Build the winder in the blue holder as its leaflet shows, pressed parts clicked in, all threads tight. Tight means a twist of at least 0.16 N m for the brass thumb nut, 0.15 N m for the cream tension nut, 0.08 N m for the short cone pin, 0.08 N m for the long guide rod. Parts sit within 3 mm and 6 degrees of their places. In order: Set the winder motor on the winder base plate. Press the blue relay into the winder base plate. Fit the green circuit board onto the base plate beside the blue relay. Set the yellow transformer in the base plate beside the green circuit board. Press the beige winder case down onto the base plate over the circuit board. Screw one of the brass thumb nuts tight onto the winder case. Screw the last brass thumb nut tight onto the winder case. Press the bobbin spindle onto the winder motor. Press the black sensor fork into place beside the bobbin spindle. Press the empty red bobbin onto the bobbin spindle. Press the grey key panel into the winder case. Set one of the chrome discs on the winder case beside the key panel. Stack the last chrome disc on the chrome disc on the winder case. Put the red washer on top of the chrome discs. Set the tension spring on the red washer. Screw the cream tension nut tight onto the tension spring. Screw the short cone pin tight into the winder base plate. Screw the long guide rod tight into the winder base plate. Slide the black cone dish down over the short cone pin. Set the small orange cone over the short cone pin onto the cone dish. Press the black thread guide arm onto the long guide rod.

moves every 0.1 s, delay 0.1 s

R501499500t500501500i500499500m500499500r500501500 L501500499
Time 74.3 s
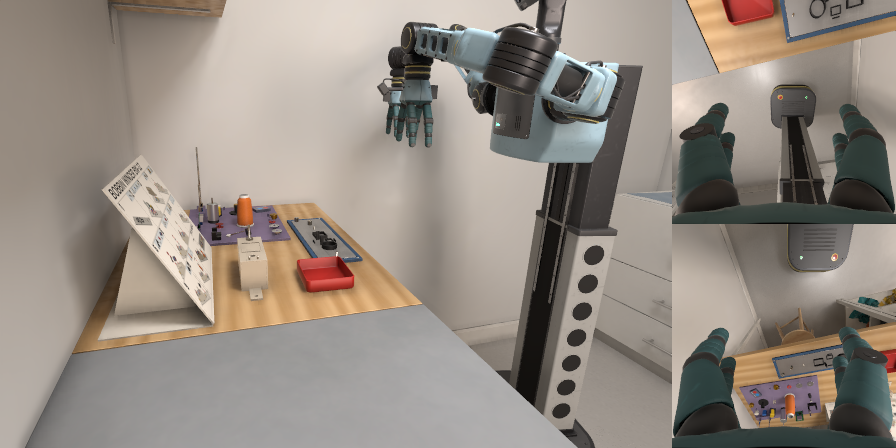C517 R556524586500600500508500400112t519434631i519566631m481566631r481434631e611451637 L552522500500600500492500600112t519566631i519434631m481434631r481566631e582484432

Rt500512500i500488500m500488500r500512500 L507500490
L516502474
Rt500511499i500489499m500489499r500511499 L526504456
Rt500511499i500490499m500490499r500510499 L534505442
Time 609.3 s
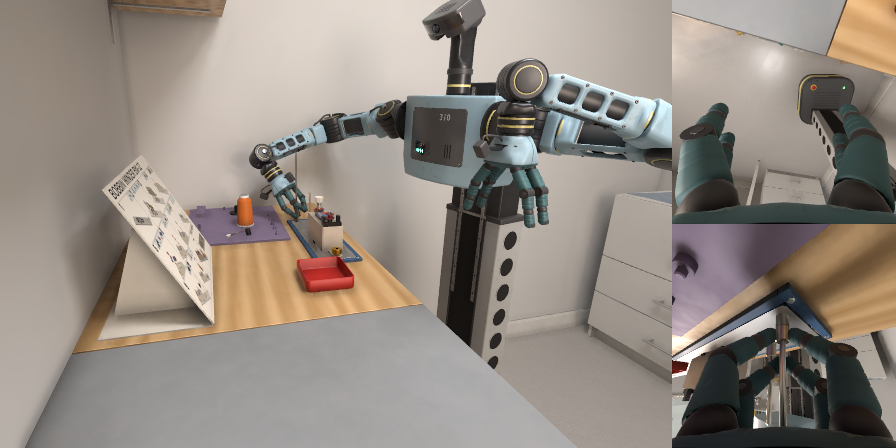C517 R478590580559578478535500593008t519486630i519511630m481505631r481495631e506526633 L582546429500600500449500586112t519566631i519434631m481434631r481566631e655515428

R500499499500525500500
R500499499500525500500
R500499499500525501500
R500499500500525501500
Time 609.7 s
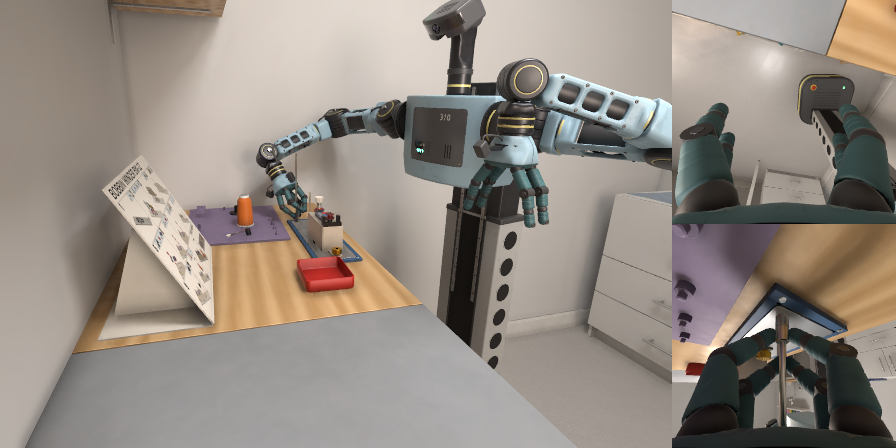C517 R477590579551578463560499580008t518486630i519511630m481505631r481495631e510521638 L582546429500600500449500586112t519566631i519434631m481434631r481566631e655515428

R500498500500525501500
R499498500500525500500
R500498499500525500500
R500499499499525500500t500511496i500482492m500480489r500520489
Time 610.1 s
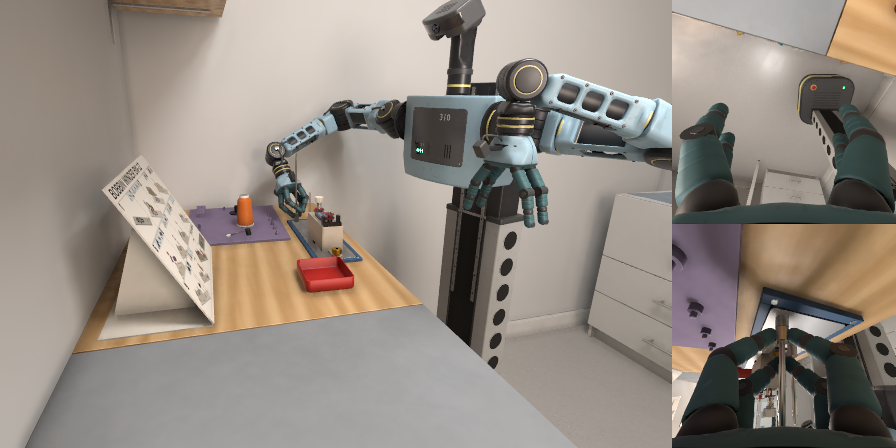C517 R477590579538578450580499560008t519486630i519510630m481505631r481495631e515514642 L582546429500600500449500586112t519566631i519434631m481434631r481566631e655515428

R500499499500525500500t500506498i500490496m500487494r500513494
R500499499500523500500t500508497i500487495m500484492r500516492
R500499500500517500500t500509496i500486494m500483491
Rt500510496r500517491
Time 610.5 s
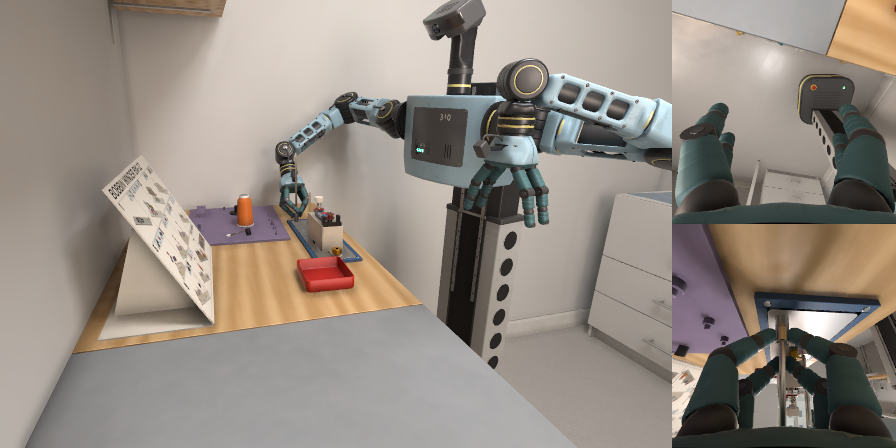C517 R476590579523578442593499537009t518485630i519511630m481505631r481494631e519508644 L582546429500600500449500586112t519566631i519434631m481434631r481566631e655515428

Ri499484493m500481490r500518490
Rt500509497i499486495m500483492r500516492
Rt501507497i499488495m500485492r500515492
Rt501509497i499485494m500482491r500517491
Rt500511496i499482492m500480489r500520489
Rt500513494i499480490m500477486r500523487
Rt500507497i500490495m500488494r500512494
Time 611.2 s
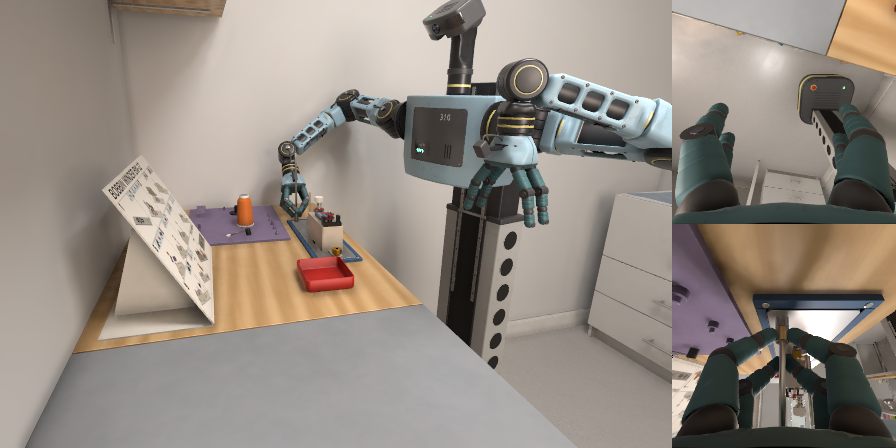C517 R476590579520578441595499532009t519486630i519511630m481505631r481494631e521506644 L582546429500600500449500586112t519566631i519434631m481434631r481566631e655515428

R501500500t500499500i500501500m500501500r500499500
Rt500497500i500502500m500502500r500498500
Rt500496500i500504500m500504500r500496500
Rt500491500i500508500m500513499r500487499
Rt500492501i500509501m500514500r500488500
Rt500497501i500506501r500490500
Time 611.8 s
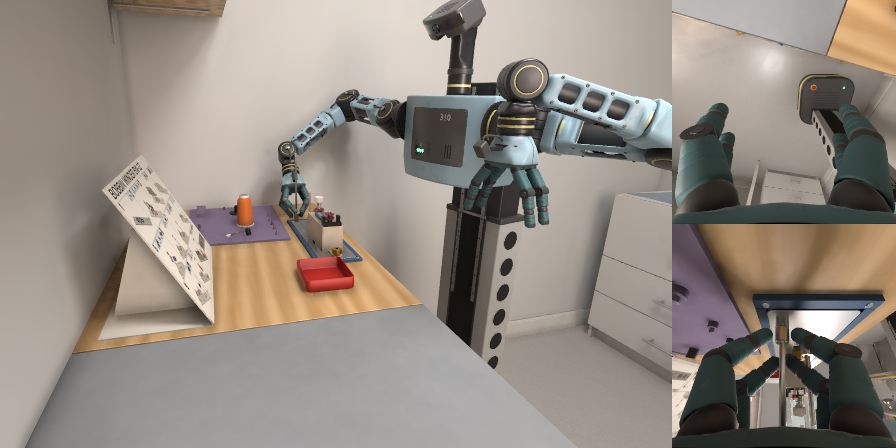C517 R476590579520578441595499532021t519479630i519517630m481513631r481486631e520506644 L582546429500600500449500586112t519566631i519434631m481434631r481566631e655515428

Rt500502501
Ri500501500
hold
R501499501500498500500
R502499500500487500500
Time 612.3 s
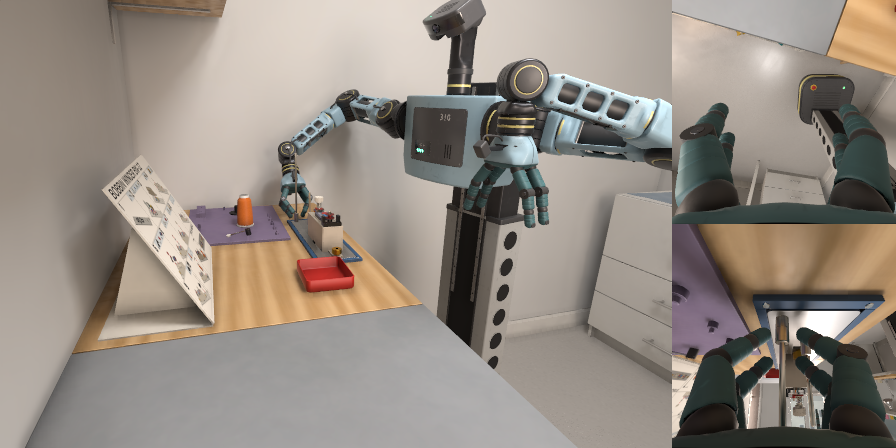C517 R476590579520578441595499532025t519479631i519521631m481521632r481479631e520506644 L582546429500600500449500586112t519566631i519434631m481434631r481566631e655515428

R502498500500474500500
R502499500500463500500
R502499500500458500500
R502500501500457500500
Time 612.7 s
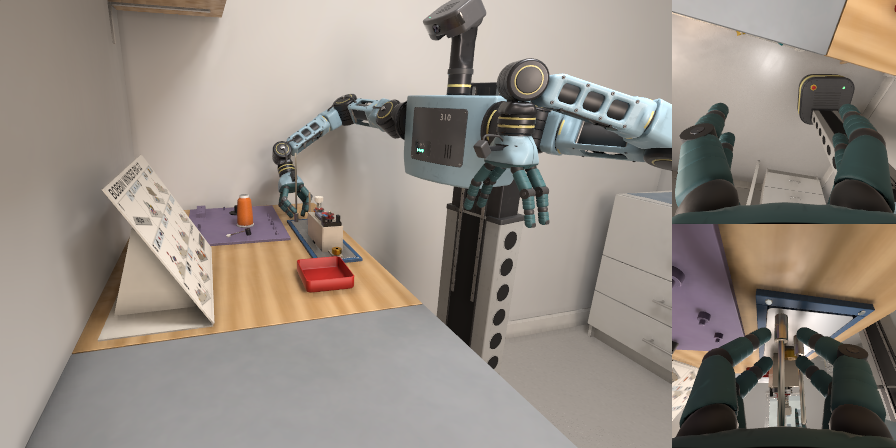C517 R477589579533578446585500552025t519479631i519521631m481521632r481479631e517511643 L582546429500600500449500586112t519566631i519434631m481434631r481566631e655515428

R502499501500457500500
R502499502500457500500
R502500502501459500500e478525475
R501500501501470500500
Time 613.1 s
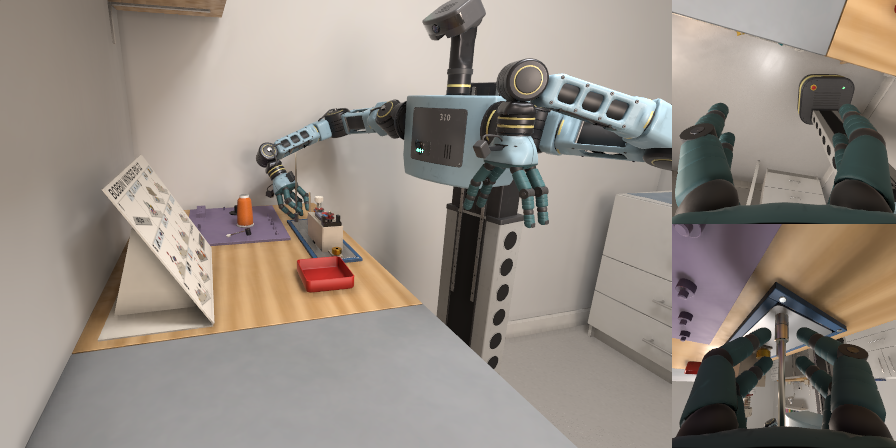C517 R477589580554578467551500586025t519479631i519521631m481521632r481479631e509522637 L582546429500600500449500586112t519566631i519434631m481434631r481566631e655515428

hold
hold
R501499501500498500500
hold
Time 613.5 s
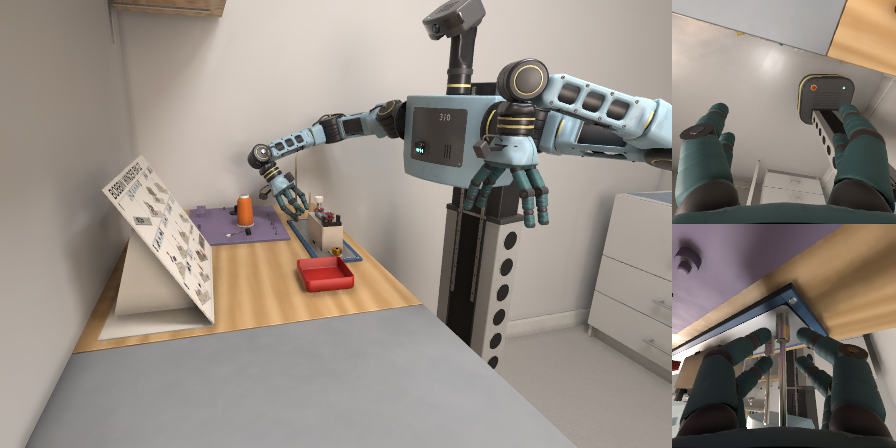C517 R478589580561578483528499596025t519479631i519521631m481521631r481479631e505526632 L582547429500600500449500586112t519566631i519434631m481434631r481566631e655515428

hold
hold
hold
R500500500499500501500t500505500i500495500m500494500r500505500
hold
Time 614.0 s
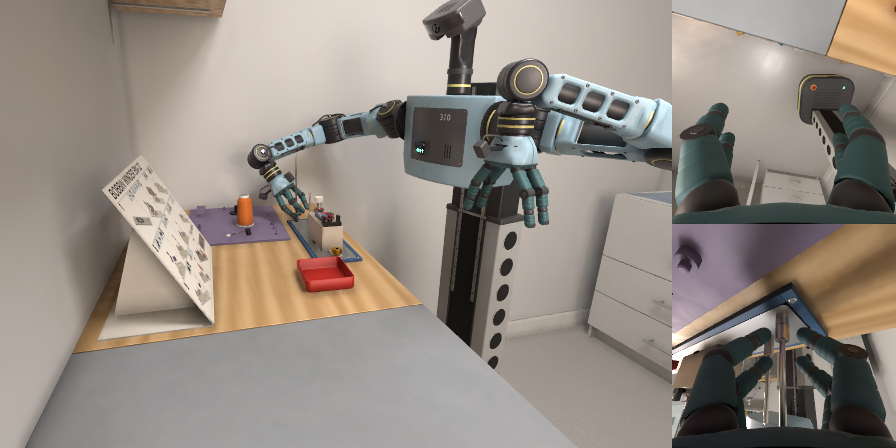C517 R478589580561578483527500596025t519480631i519521631m481521631r481479631e505526632 L582546429500600500449500586112t519566631i519434631m481434631r481566631e655515428

Rt500505500i500495500m500494500r500505500
R501500500t500505500i500495500m500494500r500505500
Rt500505500i500495500m500494500r500505500
Rt500500499i500495500m500494500r500505500
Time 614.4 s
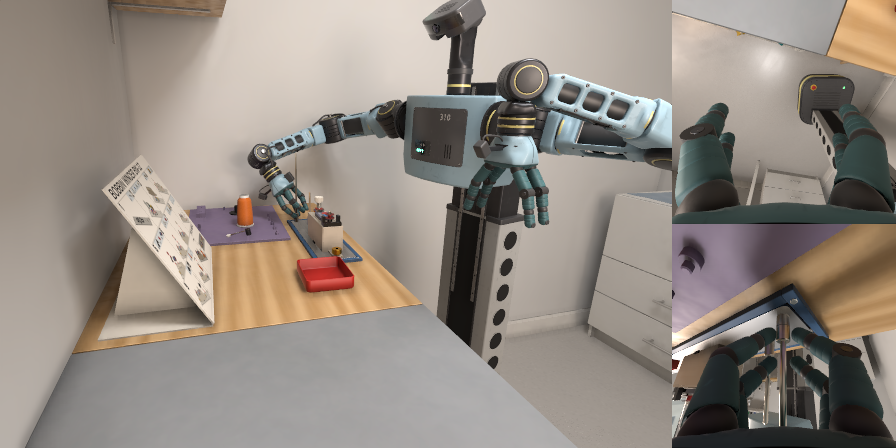C517 R477589580560578483527501596013t519485631i519515631m481514632r481485631e505526632 L582546429500600500449500586112t519566631i519434631m481434631r481566631e655515428

Rt500499500i500499500m500494500r500505500
Ri500500499m500494500r500505500
Rm500495500r500505500
Rr500505500
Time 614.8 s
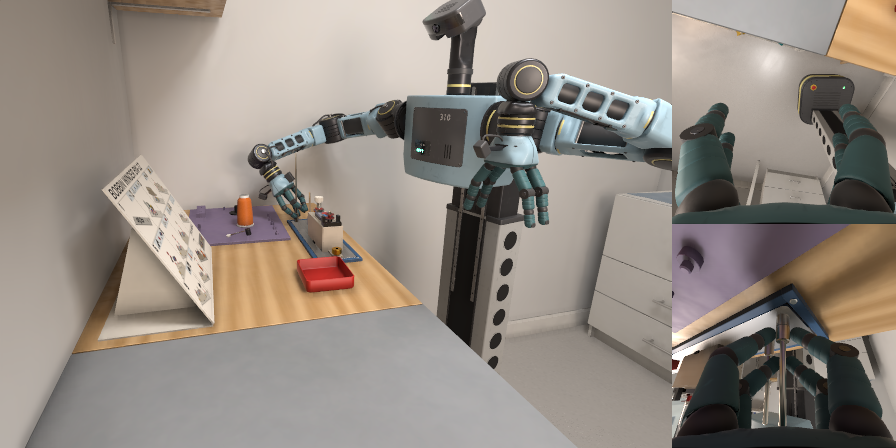C517 R477590580560578483527501596014t519484632i519514631m481507632r481491631e505526632 L582546429500600500449500586112t519566631i519434631m481434631r481566631e655515428

Rt500504498i500495498m500495497r500504498
Rt500511495i500484494m500484491r500514492
Rt500517492i500475488m500475484r500523486
Rt500519491i500473485m500473482r500526483
R501499500500501500500t500518492m500474483r500525484
R500499500500508500500
R500499500500516500500
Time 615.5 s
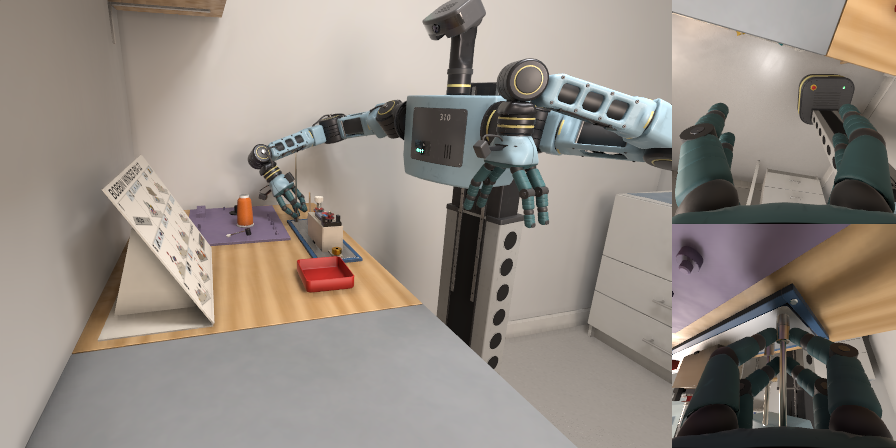C517 R478590580560578483527500596009t519487630i519512630m481504630r481494630e505526632 L582546429500600500449500586112t519566631i519434631m481434631r481566631e655515428

R500499500500521500500
R500499500500524500500
R500499500500524500500
R500499499500525500500
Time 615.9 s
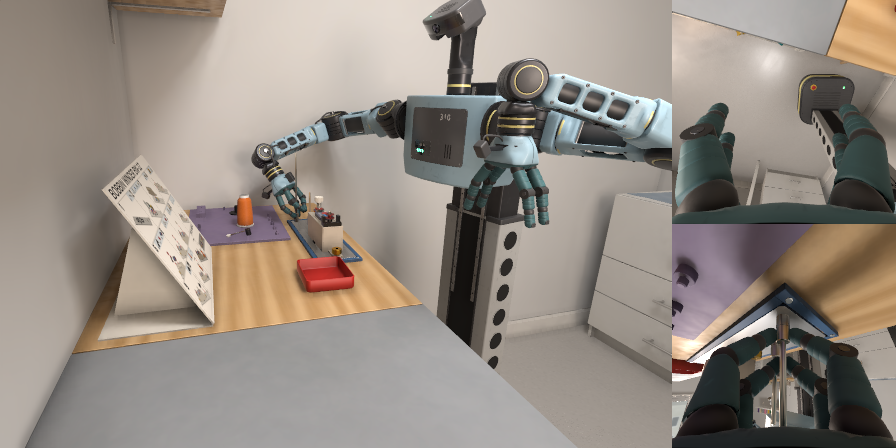C517 R477590580556578471545500589008t518487630i519511630m481504630r481494630e508523635 L582546429500600500449500586112t519566631i519434631m481434631r481566631e655515428

R500498499500525500500
R500498499500524500500
R500498500500517500500
R501498500500510500500i500476487
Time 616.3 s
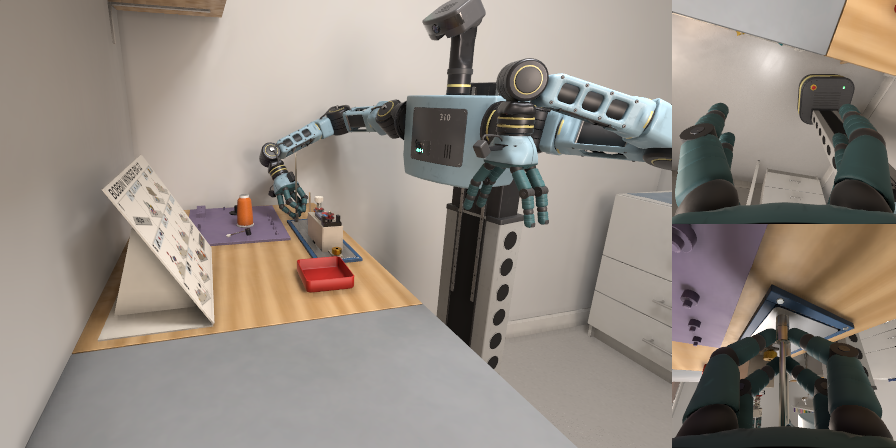C517 R477590579546578457568500573008t518486631i519511629m481504630r481494630e512518640 L582546429500600500449500586112t519566631i519434631m481434631r481566631e655515428

R501499499
hold
hold
Rt500513494i500481491m500480488r500519489
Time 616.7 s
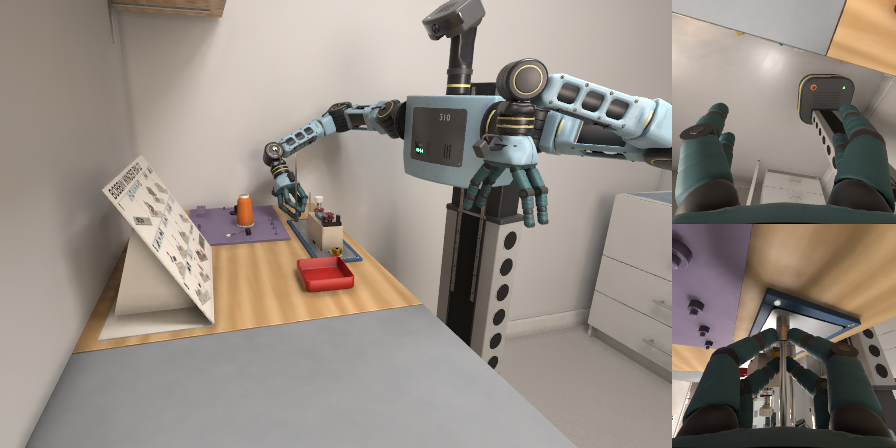C517 R476590579542578453574500567007t518487630i519511629m481504630r481494630e513516641 L582546429500600500449500586112t519566631i519434631m481434631r481566631e655515428

R501500500t500505499i500493498m500493497r500507497
Rt500499500i500501500m500501500r500499500
Rt500497500i500503500m500503500r500497500
Rt500495500i500505500m500505500r500495500
Rt500491500i500510500m500514500r500489500
Rt500494500i500510500r500489500
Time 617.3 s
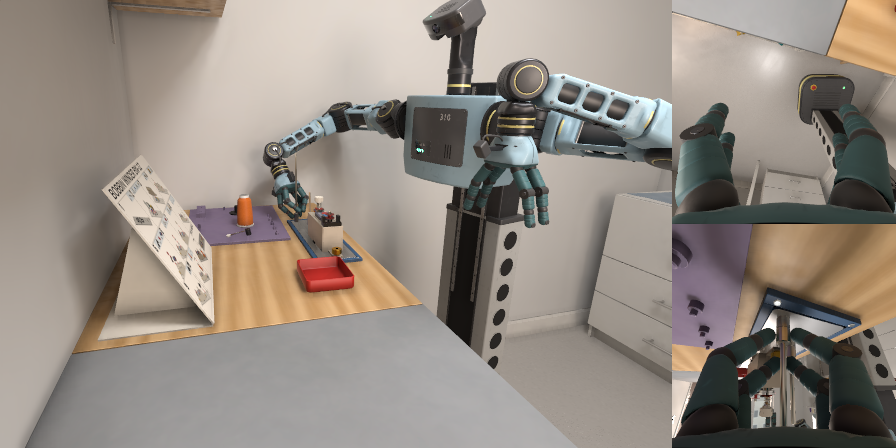C517 R476590579542578453574500567016t518483631i519515630m481508631r481489630e513516641 L582546429500600500449500586112t519566631i519434631m481434631r481566631e655515428

Rt500498500i500504501m500510500
Rm500505500
Rr500498501
R501499500
R501498500m500501500
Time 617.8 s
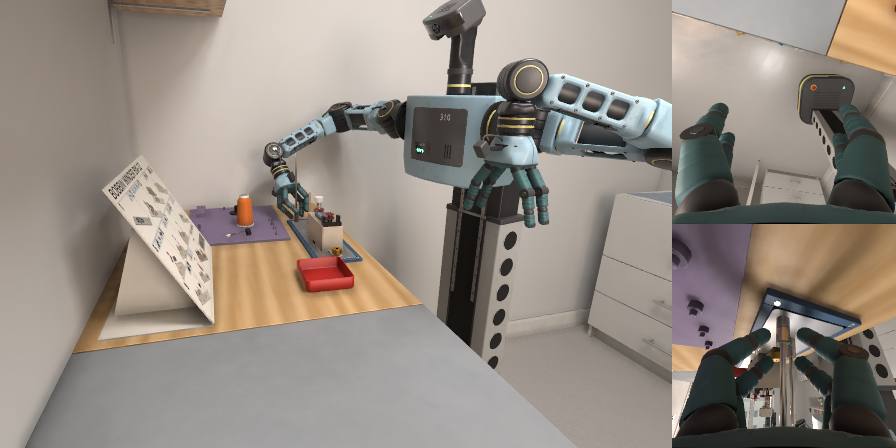C517 R477590579542578453574500567026t518479631i519521631m481520631r481479631e513516641 L582546429500600500449500586112t519566631i519434631m481434631r481566631e655515428

Rt500504500i500495500m500495500r500505500
R501498500r500506500
Rt500504500i500495500m500495500r500506500
Rt500504500i500495500m500495500r500506500
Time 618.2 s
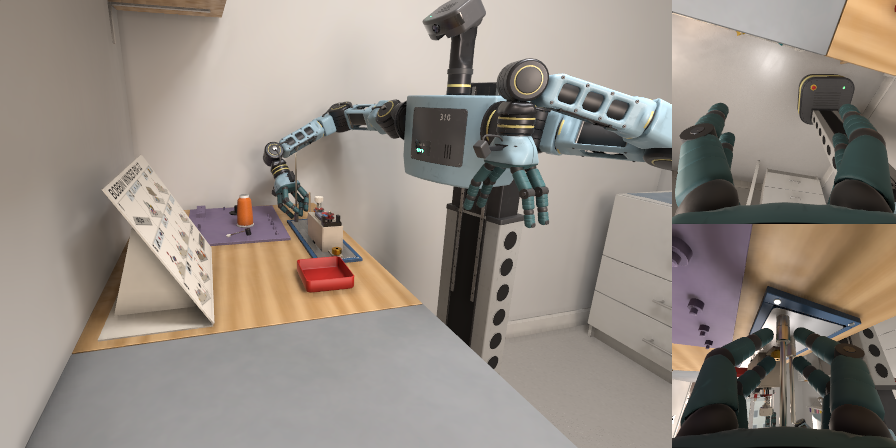C517 R477589579542578454574500567019t518482631i519517631m481517631r481483631e514516641 L582546429500600500449500586112t519566631i519434631m481434631r481566631e655515428

Rt500504500i500495500m500495500r500506500
Rt500504500i500495500m500495500r500506500
Rt501500500i500499500m500495500r500506500
Rm500495500r500506500
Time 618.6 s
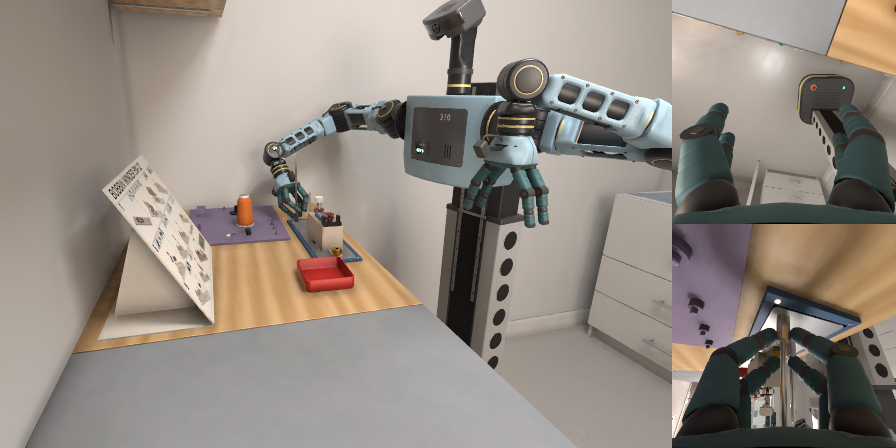C517 R477589579542578454574500567012t518485631i519514631m481511631r481490631e513516641 L582546429500600500449500586112t519566631i519434631m481434631r481566631e655515428

Rt500499500m500495500r500505500
Rm500495500
Rt500505498i500492497m500494497r500506496
Rt500512495i500482492m500484491r500517490
Rt500517493i500475487m500477486r500524485
hold
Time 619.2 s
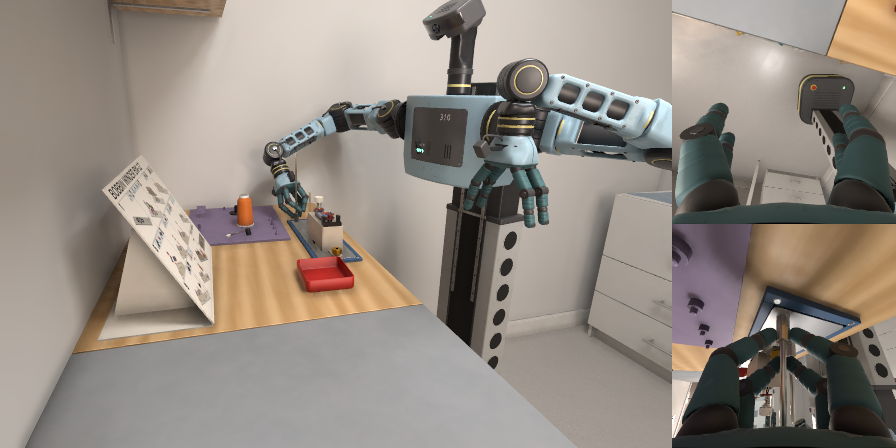C517 R477589579542578454574500567009t519487630i519512631m481506630r481495630e513516641 L582546429500600500449500586112t519566631i519434631m481434631r481566631e655515428

R501499500500504501500t500515493i500475487m500478486r500523486
R500499500500510501500t500515493i500475486m500477486r500524485
R500499500500516500500i500474486
R500499500500520500500m500477485
R500499500500521500500t500517492i500473484m500475484r500526483
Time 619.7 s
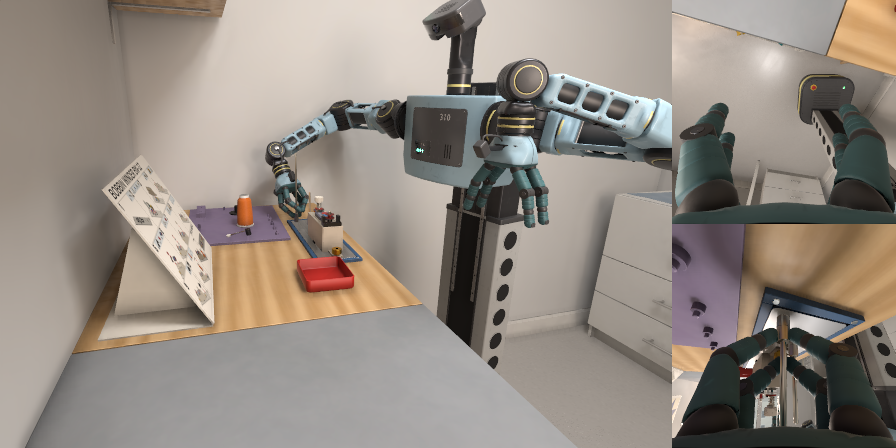C517 R476589579538578450579500561008t518487630i519512631m481506630r481496630e515514642 L582546429500600500449500586112t519566631i519434631m481434631r481566631e655515428

R500499500500522500500
R499499500499522500500i500473485
R499498500499522500500t501515493i500477488m500479487r500522486
R500498500500518501500t501517492i500475486m500477485r500524484
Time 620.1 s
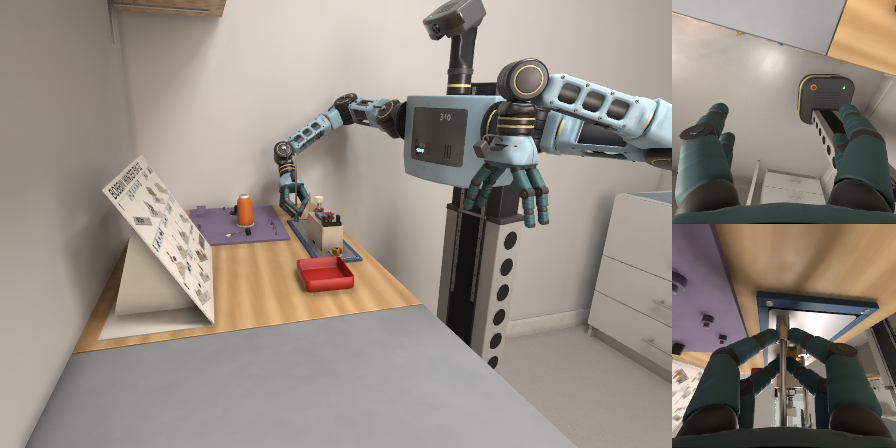C517 R476590579525578443592500540008t518487630i519511630m481506630r481496630e519508644 L582546429500600500449500586112t519566631i519434631m481434631r481566631e655515428

R501499499500511500500i500474485m500476484r500526483
R501499499500505500500
hold
hold
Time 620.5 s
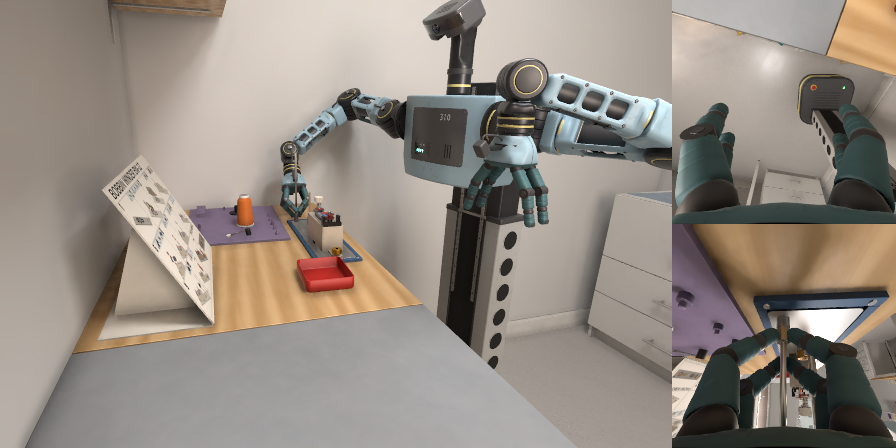C517 R475590579516578439597500525007t519488630i519511630m481506630r481496630e522504645 L582546429500600500449500586112t519566631i519434631m481434631r481566631e655515428

Rt500512494i500480490m500481489r500520488
R501499500t500504498i500493497m500493497r500507497
Rt500499500i500501500m500501500r500499500
Rt500497500i500503500m500503500r500497500
R501499500t500495500i500505500m500505500r500495500
Rt500490500i500509500m500512500r500486500
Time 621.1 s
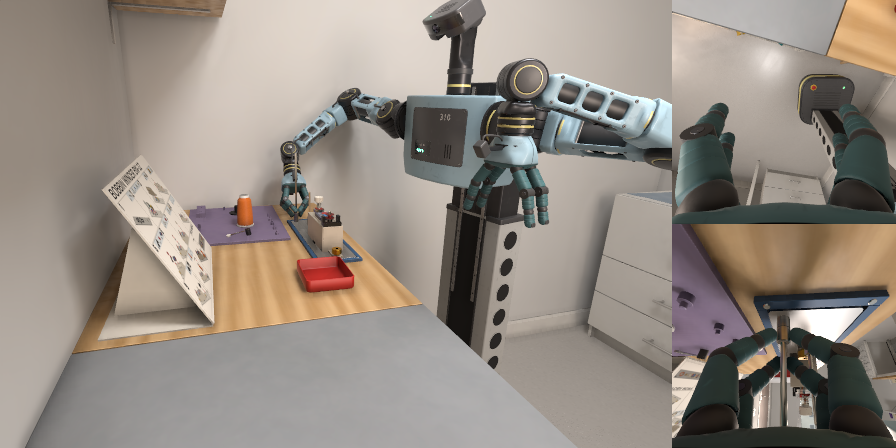C517 R475589579516578439597500525012t518485630i519514630m481508631r481493631e522504645 L582546429500600500449500586112t519566631i519434631m481434631r481566631e655515428

Rt500493501
Rt500498501i500505500m500509500
Rr500495500
hold
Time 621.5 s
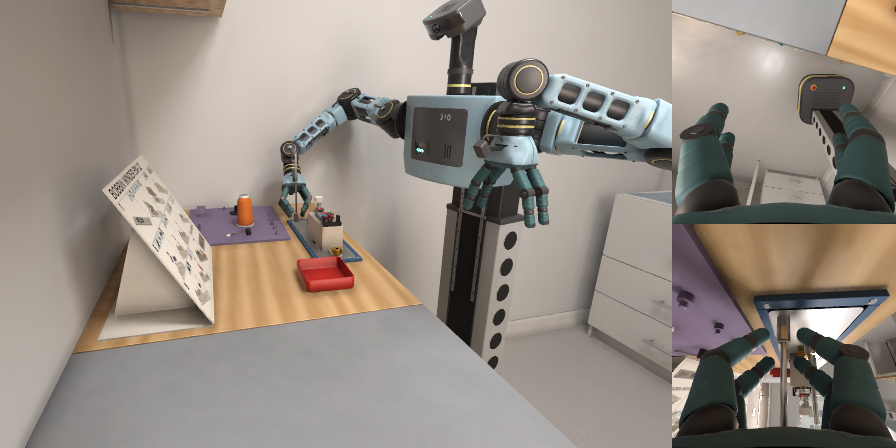C517 R475589579516578439597500525027t518478631i519521630m481519631r481481631e522504645 L582546429500600500449500586112t519566631i519434631m481434631r481566631e655515428

R500496506
R497491515
R493482526t500496500i500504500m500504500r500496500
R490474536500501501500
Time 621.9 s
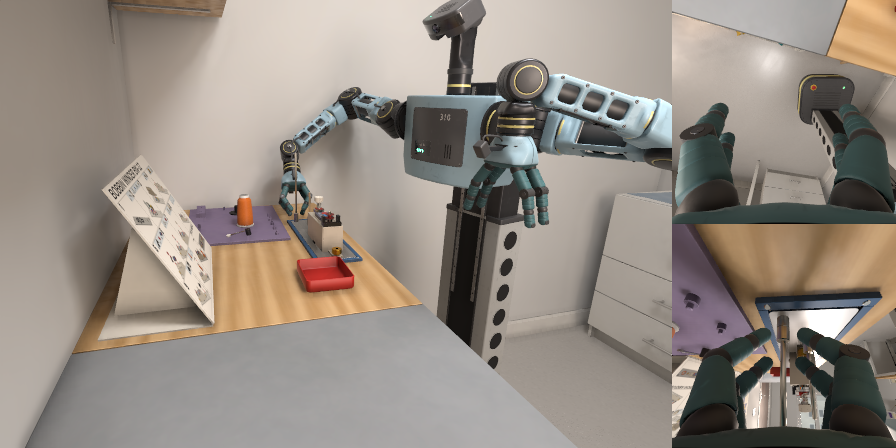C517 R475588581516578439597500525026t518479631i519522630m481521631r481479631e523504645 L582547429500600500449500586112t519566631i519434631m481434631r481566631e655515428

R479467536501507501500
R464463528502515501500
R448467519503525500500
R436477514503532500500
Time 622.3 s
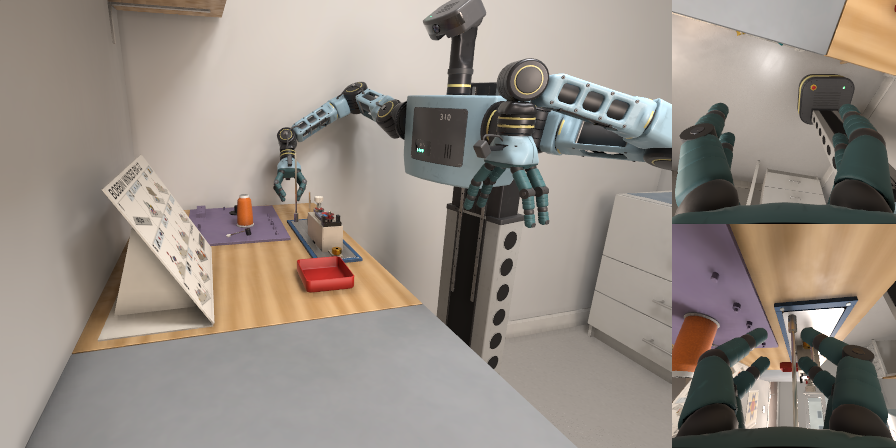C517 R467578592509579439599501515034t518475631i519525630m481525631r481475631e527499646 L582546429500600500449500586112t519566631i519434631m481434631r481566631e655515428

R429488512503537500500
R425495512504540500500
R427500511504540500500
R431503510504537500500
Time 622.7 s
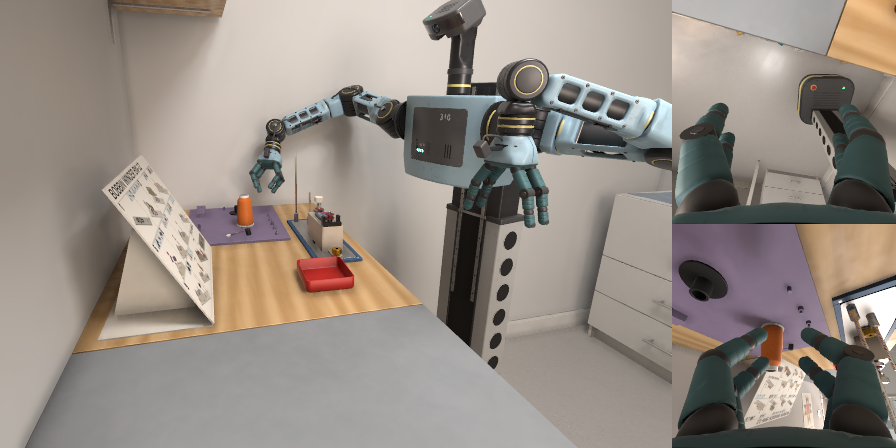C517 R444573598486581443597499475034t518475631i519525630m481525631r481475631e522501645 L582546429500600500449500586112t519566631i519434631m481434631r481566631e655515428

R439508509503532500500
R449513508502527500500
R462518506502521501500
R475521504502515501500
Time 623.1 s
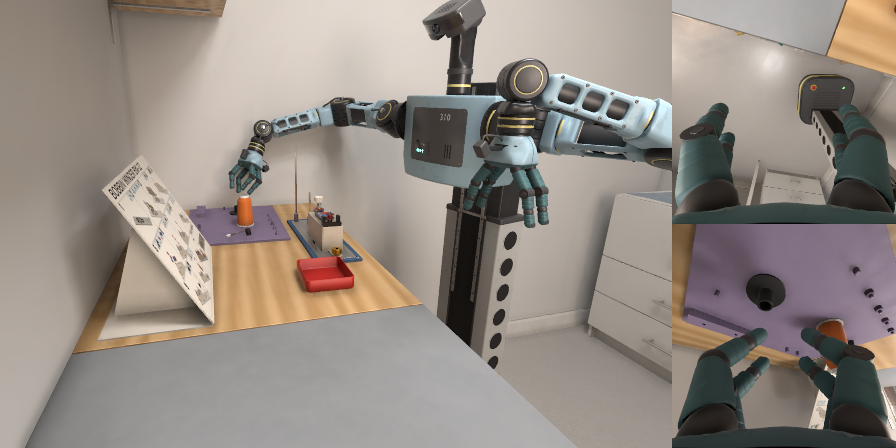C517 R424576602470583454583499444034t518475631i519525630m481525631r481475631e515511641 L582546429500600500449500586112t519566631i519434631m481434631r481566631e655515428

R487518502501509501500
R494512500501505501500
hold
hold
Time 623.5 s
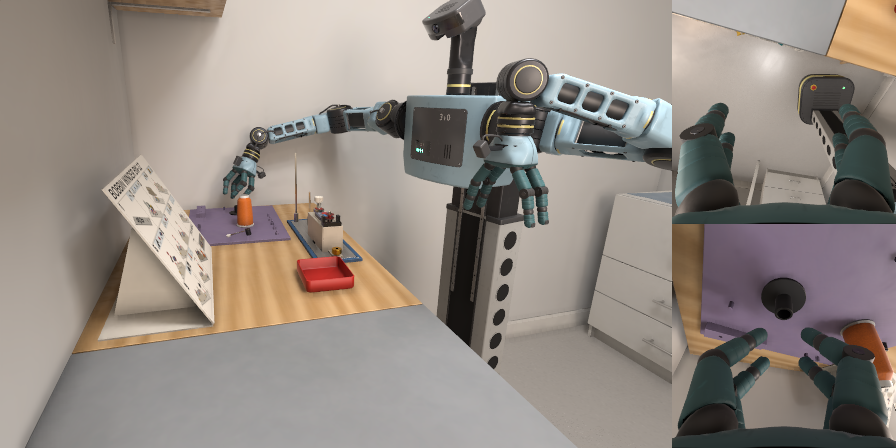C517 R418582603465584458576500435034t518475631i519525630m481525631r481475631e511518639 L582546429500600500449500586112t519566631i519434631m481434631r481566631e655515428

hold
hold
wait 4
R502506500
R502512500500501499500
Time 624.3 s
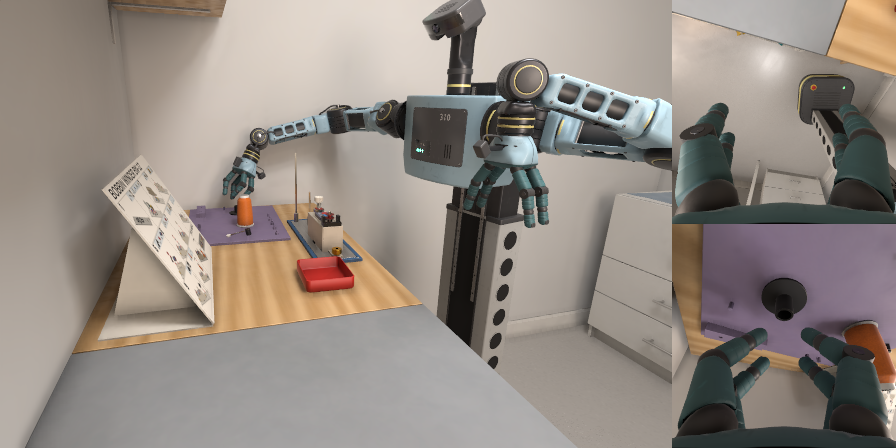C517 R418582602464584459576501435034t518475631i519525630m481525631r481475631e511518639 L582546429500600500449500586112t519566631i519434631m481434631r481566631e655515428

R502516500
R501516500
R501514501
R501512500
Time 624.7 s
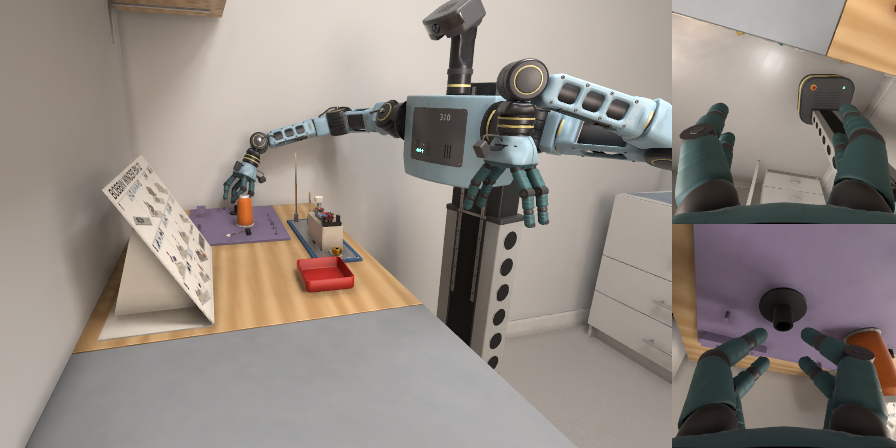C517 R418587602465584459576500434034t518475631i519525630m481525631r481475631e511520638 L582546429500600500449500586112t519566631i519434631m481434631r481566631e655515428

R501508501
R501505500
hold
hold
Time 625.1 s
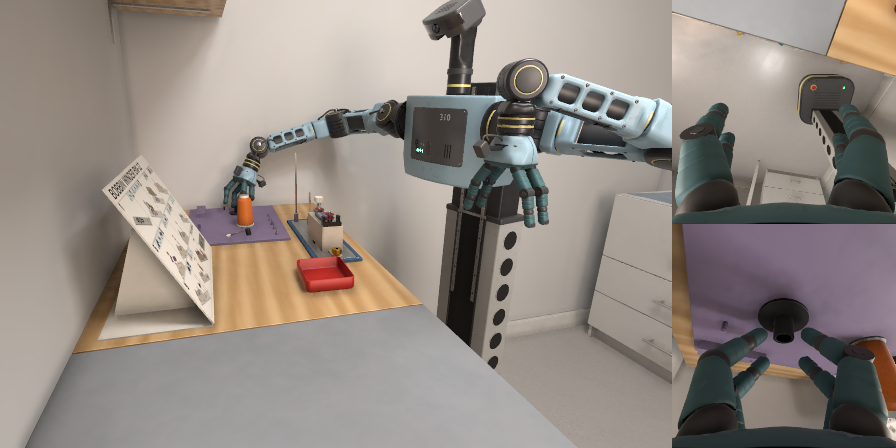C517 R418590603465584459576500434034t518475631i519525630m481525631r481475631e510522638 L582546429500600500449500586112t519566631i519434631m481434631r481566631e655515428

hold
Rt500511500i500489500m500489500r500511500
hold
Rt500505500i500490500r500505500
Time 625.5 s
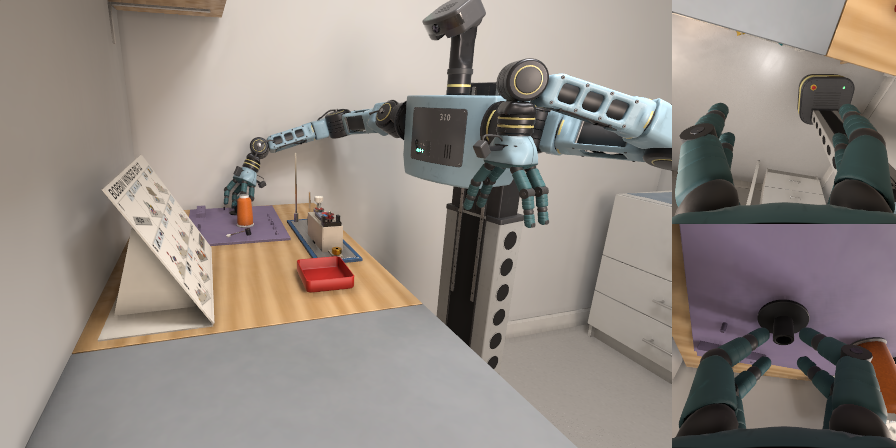C517 R418590602465584459576500434024t518481631i519521631m481520631r481480631e510522638 L582546429500600500449500586112t519566631i519434631m481434631r481566631e655515428

Rt500501500i500501500r500504500
Rt500507497i500491497m500492497r500509497
Rt500516494i500481492m500483492r500520491
Rt500520491i500472486m500476487r500526486
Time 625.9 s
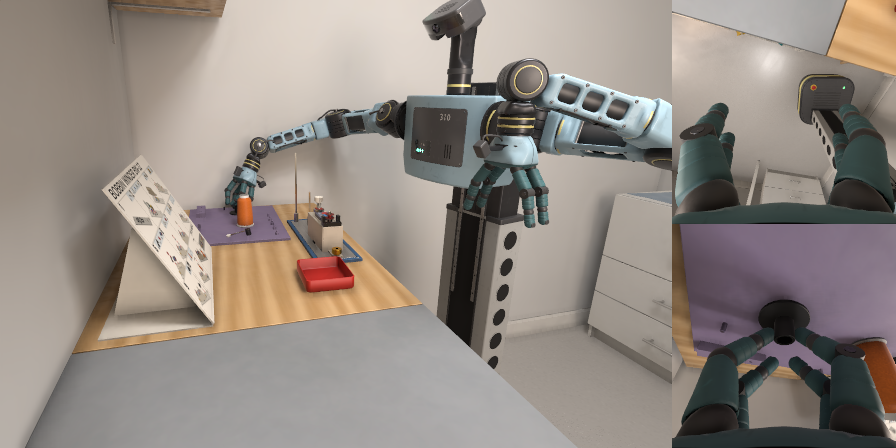C517 R418590602465584459576500434017t518484631i519518631m481511629r481488630e510522638 L582546429500600500449500586112t519566631i519434631m481434631r481566631e655515428

Rt500518492m500482490r500519489
Rt500518492i500471486m500484491
Rr500516491
Ri500472486
hold
Rt500517493i500473487m500485492r500515492
hold
R501498500
R501490500
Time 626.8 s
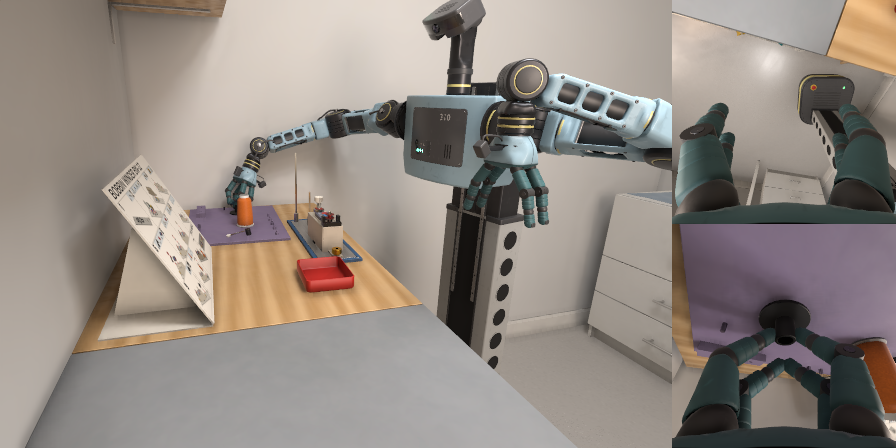C517 R418590602465584459576500434015t518486630i519517631m481506627r481495627e510522638 L582546429500600500449500586112t519566631i519434631m481434631r481566631e655515428

R501479500t500516494i500474488m500486493r500514493
R501465501t500515494i500475488m500487493r500513493
R502454501i500475489
R502445500t500514494i500477490m500489494r500512494
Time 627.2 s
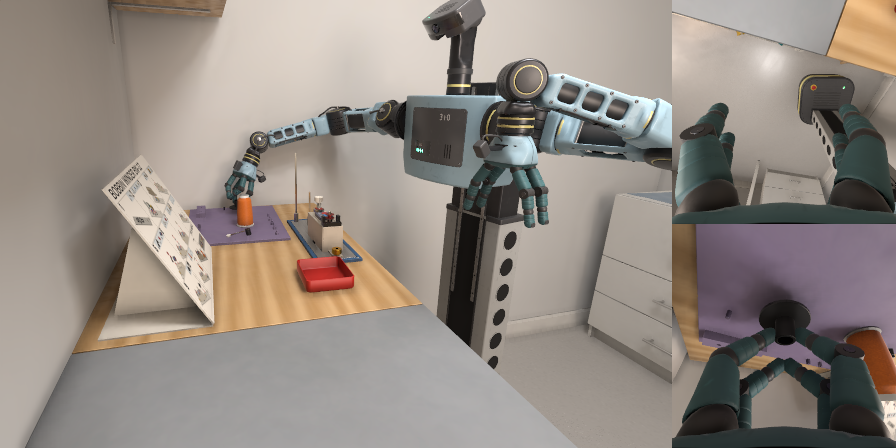C517 R418584603465584459575500434015t518486631i519517631m481506627r481495627e511519639 L582546429500600500449500586112t519566631i519434631m481434631r481566631e655515428

R502442500m500490495r500511495
R501444500t500513495i500479491m500491495r500510495
R501450500r500509495
R501460500t500512495m500491496
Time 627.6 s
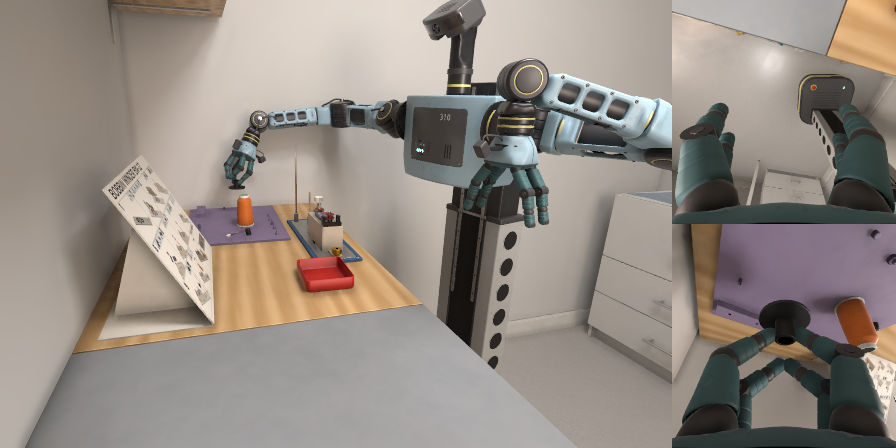C517 R419565603464584459575500434015t518486631i519517631m481506627r481495628e513513640 L582546429500600500449500586112t519566631i519434631m481434631r481566631e655515428

R501469500i500480491m500492496
R501480500i500480492
hold
R501496500
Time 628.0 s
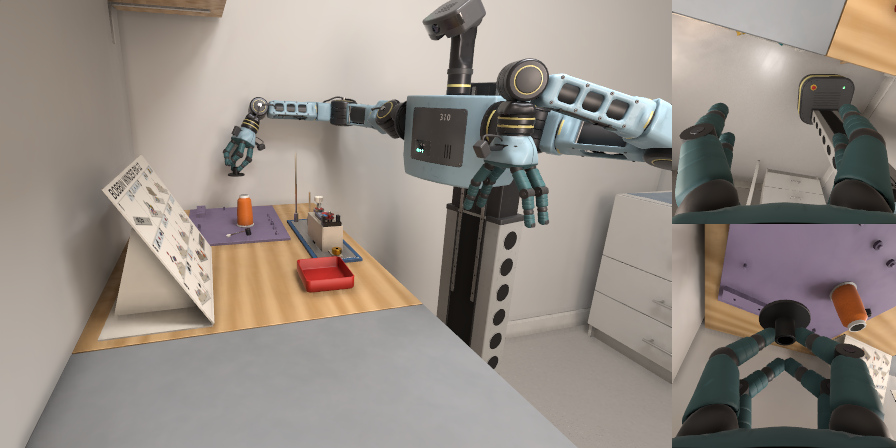C517 R419556603465584459575500434015t518486631i519517631m481506628r481495628e513512641 L582546429500600500449500586112t519566631i519434631m481434631r481566631e655515428

hold
hold
B501503498
B505511494
B510523487
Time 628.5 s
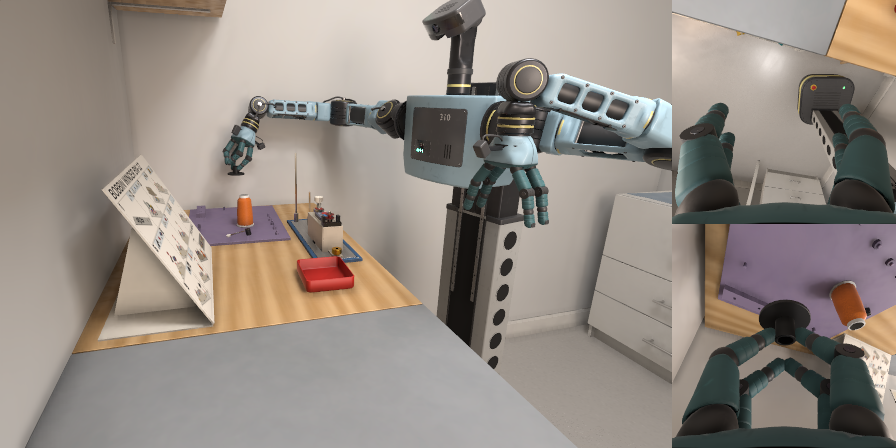C517 R419555603465584459575500434016t518486631i519517631m481506628r481495627e513512640 L582546429500600500449500586112t519566631i519434631m481434631r481566631e655515428

B516536480
B520546473
B524554469
B527559466
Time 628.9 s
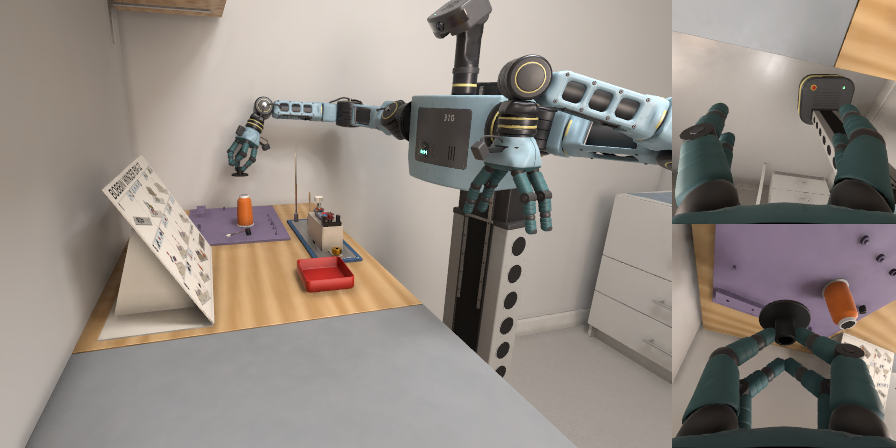C517 R424555598462584461572500431016t518486631i519517631m481506628r481495627e520512631 L578546416500600500454500589112t519566631i519434631m481434631r481566631e651515411

B528561465
B528559465
B526556468
B522550471
